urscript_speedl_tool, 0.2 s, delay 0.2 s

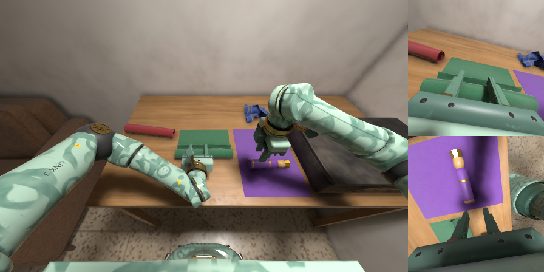R 194 393 251, 1 100 0, 0 0 -100, 32. L -23 470 333, 0 29 96, 100 0 0, 52. Base. Head 0 50. Camera 527, 0 77 64, 100 0 0

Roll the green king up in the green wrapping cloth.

speedl(in_tool([0.000, 0.000, 0.000, 0.00, 0.00, 0.00]), a=5) # right
rq_move(181) # right
speedl(in_tool([-0.007, 0.001, 0.003, 0.00, 0.00, 0.00]), a=5) # left
rq_move(135) # left
set_base([0.000, 0.000, 0.00])
set_head([0.00, 0.00])
